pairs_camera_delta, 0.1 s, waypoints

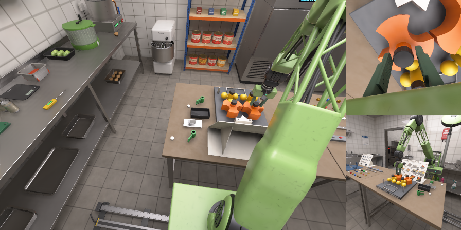R 533 -63 915, 0 64 77, -96 -21 17, 47. Base. Camera 772, 0 -64 -77

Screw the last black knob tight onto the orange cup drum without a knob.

position x=-1 y=-1 z=+1 rotation rx=+0.0 ry=-20.0 rz=-23.8 | base forward=+0 left=+0 turn_left=+0.0
